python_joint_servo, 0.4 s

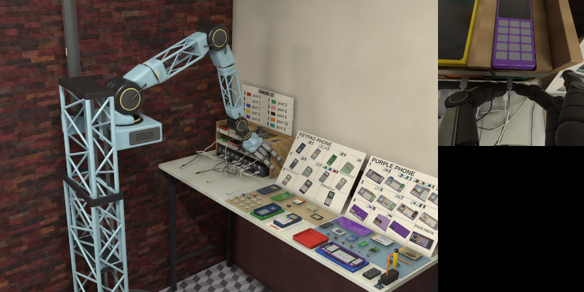R joints -2 61 0 104 6 -23 84, 845 18 106, 61 -2 -79, 2 -100 4, 14, tips 0 -20 158, 30 108 169, 0 17 161, -30 109 169. Torso joints 765. Camera -784 -1840 1063, 55 76 -34, 81 -58 1
arm.servo_j([-0.036, 1.060, 0.001, 1.821, 0.106, -0.393, 1.465])
arm.gripper.move(0.014)
arm.move_thumb(0.000, -0.020, 0.158)
arm.move_index(0.030, 0.108, 0.169)
arm.move_middle(0.000, 0.017, 0.161)
arm.move_ring(-0.030, 0.109, 0.169)
torso.move(0.765)

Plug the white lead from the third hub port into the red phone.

arm.servo_j([-0.044, 1.020, 0.003, 1.891, 0.116, -0.424, 1.463])
arm.gripper.move(0.018)
arm.move_thumb(0.000, -0.022, 0.158)
arm.move_index(0.030, 0.124, 0.158)
arm.move_middle(0.000, 0.020, 0.160)
arm.move_ring(-0.030, 0.124, 0.157)
